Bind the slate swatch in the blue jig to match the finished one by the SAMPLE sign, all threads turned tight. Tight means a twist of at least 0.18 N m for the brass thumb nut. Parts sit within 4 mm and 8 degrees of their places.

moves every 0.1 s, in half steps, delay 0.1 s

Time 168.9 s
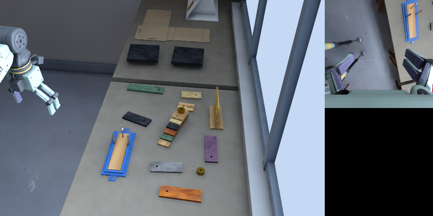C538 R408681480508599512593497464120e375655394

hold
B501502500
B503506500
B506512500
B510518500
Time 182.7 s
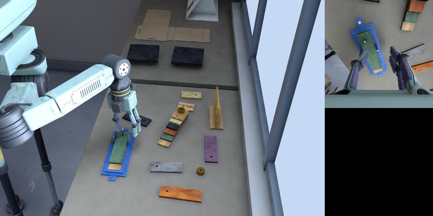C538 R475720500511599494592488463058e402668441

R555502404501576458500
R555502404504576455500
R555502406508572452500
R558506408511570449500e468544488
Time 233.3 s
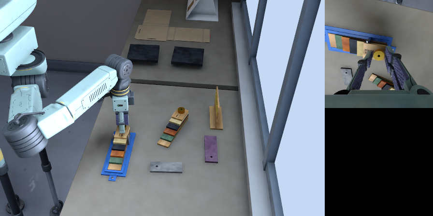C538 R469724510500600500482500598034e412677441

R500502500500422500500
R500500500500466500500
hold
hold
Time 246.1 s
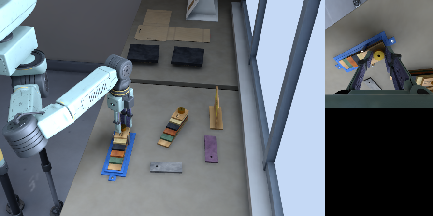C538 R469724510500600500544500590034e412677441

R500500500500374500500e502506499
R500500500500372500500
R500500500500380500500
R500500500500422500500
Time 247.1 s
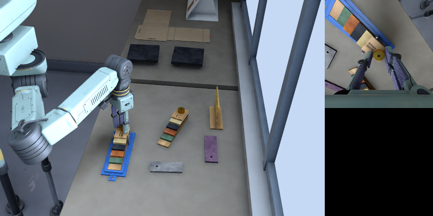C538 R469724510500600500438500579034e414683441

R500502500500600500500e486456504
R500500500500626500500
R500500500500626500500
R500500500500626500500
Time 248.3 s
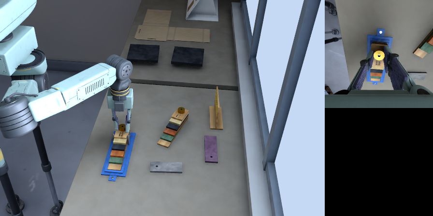C538 R469724510500600500599500490026e407662444

R502500499500628500500e502504499
R500500500500628500500e500500500
R500500500500628500500e501508498
R500500500500626500500e499494502
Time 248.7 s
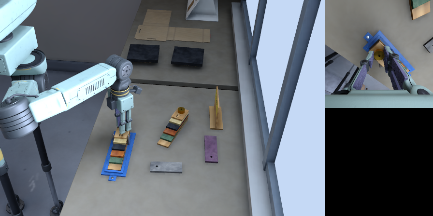C538 R469724510500600500555500416026e407663444

R501500498500630500500e500502500
R499500498500626500500e500500500
R500500500500626500500e500500500
R500500500500628500500e502504499
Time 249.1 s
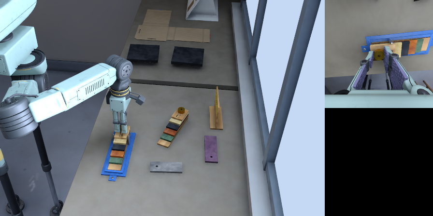C538 R469724510500600500470500405026e407663444

R500500500500628500500e498496501
R500500500500628500500e500500500
R500500500500626500500e497490503
R500500500500628500500
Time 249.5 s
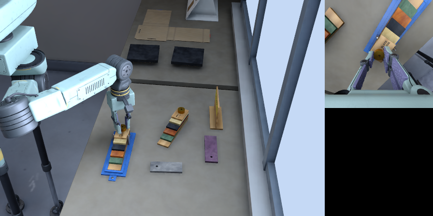C538 R469724510500600500407500464026e407662444

R500500500500618500500e486452516
R498498501500578500500
R498498501500532500500
hold
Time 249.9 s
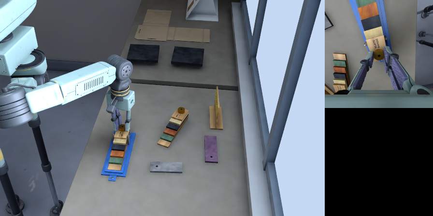C538 R469724510500600500408500538026e405656447

hold
hold
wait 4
R500496500500500500510
R500496500500500500508
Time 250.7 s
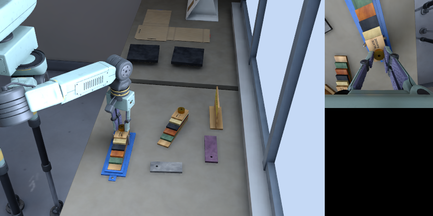C538 R469724510500600500409500541026e405655447

hold
hold
R500502500500474500500
R500502500500428500500
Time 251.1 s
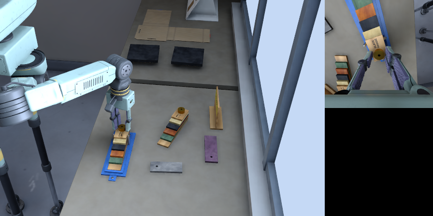C538 R469724510500600500408500540034e405655447

R501500502500390500500
R500500500500380500500e520560482
R500500500500374500500
R500500500500376500500
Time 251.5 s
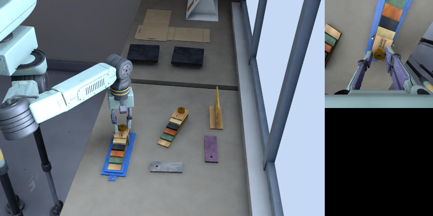C538 R469724510500600500405500468034e407664444

R500500500500376500500
R500500500500378500500
R500500500500378500500
R500500500500378500500e508516500
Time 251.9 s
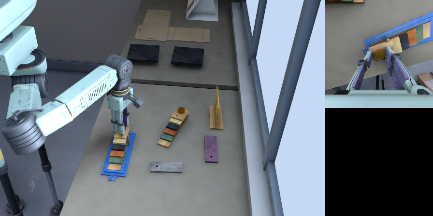C538 R469724510500600500464500407034e411674442

R500502500500376500500e504506501
R500500500499374498500e499492502
R500500500499374498500
R500500500500376500500e498492501
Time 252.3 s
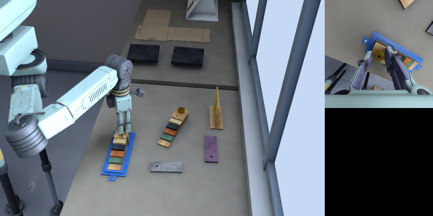C538 R469724510500600500548500412034e412677441

R500500500500376500500
R500500500500380500500e494484502
R500500500500378500500
R500500500498376501500e501490502
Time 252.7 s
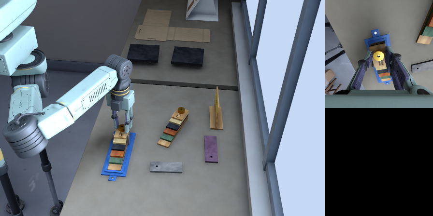C538 R469724510500600500598500480034e412677441

R500500500500376500500e500500500
R500500500500376500500e500500500
R500500500500376500500e502506499
R500500500500376500500e500500500
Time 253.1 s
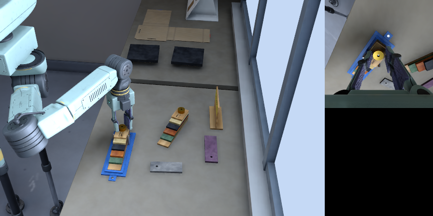C538 R469724510500600500578500562034e412677442

R500500500500376500500e498494501
R500500500500378500500e502506499
R500500500500378500500e500500500
R500500500500374500500e504508501
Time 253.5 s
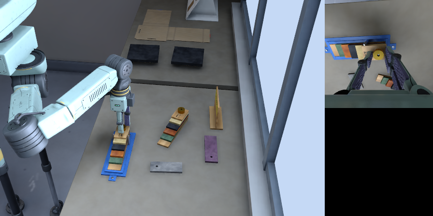C538 R469724510500600500503500600034e412677441

R500500500500402500500
R500500500500448500500
hold
hold
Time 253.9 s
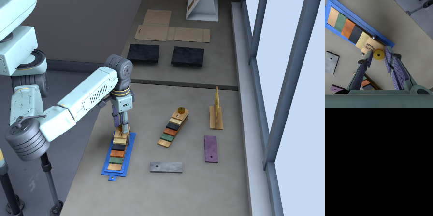C538 R469724510500600500450500587034e413680441

R500500500
hold
hold
R500502500
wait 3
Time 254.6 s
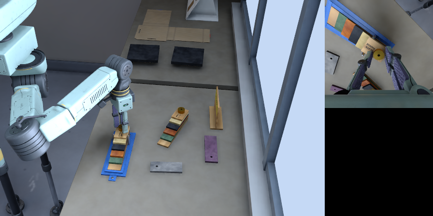C538 R469724510500600500450500587034e413680441

R500500500500544500483
R502500499500590500500
R500500500500612500500
R500500500500614500500
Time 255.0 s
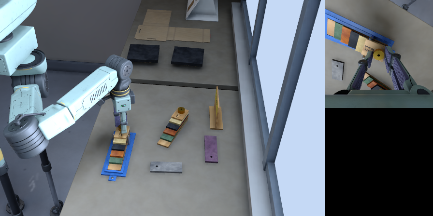C538 R469724510500600500478500598029e412677442

R498500501500614500500e482448509
R498500501500616500500
R498500501500616500500
R501500502502618499500e489470507
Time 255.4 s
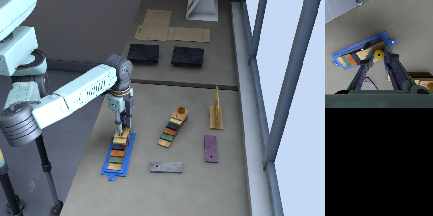C538 R469724510500600500555500584027e408667443

R501500502502614499500e495486504
R501500502500614500500e499500498
R502500501500614500500e500500500
R502500501500614500500e502504499
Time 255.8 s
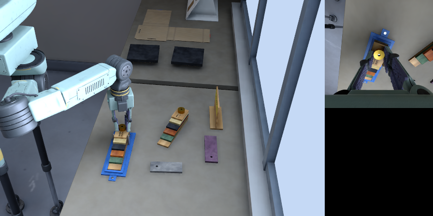C538 R469724510500600500599500517026e407662444

R502500501499614498500e500500500
R502500501499618498500e501504498
R502500501499616498500e500500500
R502500501499610498500e505514496
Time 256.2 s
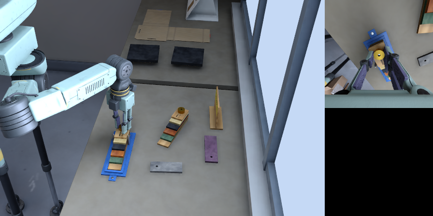C538 R469724510500600500580500440026e407662444

R504500499499586498500
R504500499500560500500e500498500
R504500499500546500500
R504500499499544498500
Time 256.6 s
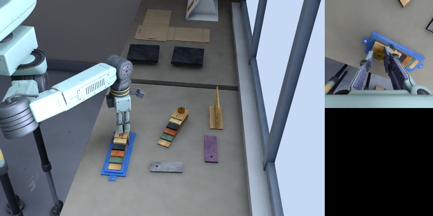C538 R469724510500600500531500405026e407663444

R501500498499544498500e501512496
R501500498499542498500e504524493
R501500498500532500500
R499500498500520500500
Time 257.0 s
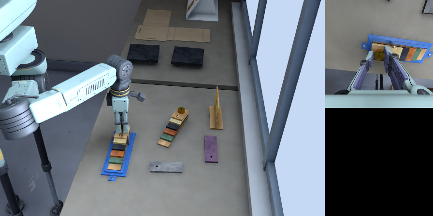C538 R469724510500600500501500400026e408664444

R499500498500516500500
R499500498498516501500
R499500498498516501500
R498500499500514500500
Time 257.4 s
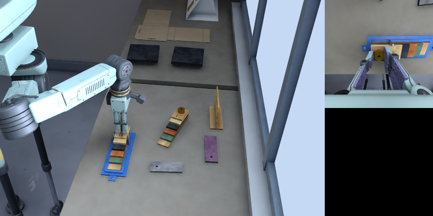C538 R470724510500600500488500401026e407663444

R498500499500514500500
R498500501501514502500
R500500500499514502500
R498500501500514500500
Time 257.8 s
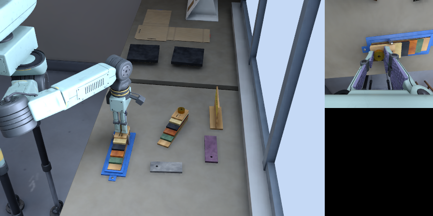C538 R469724510501600500478500402026e407662444

R498500501500516500500e501504498
R498500501500518500500e505516495
R500500500501526502500e509522494
R498500501500534500500
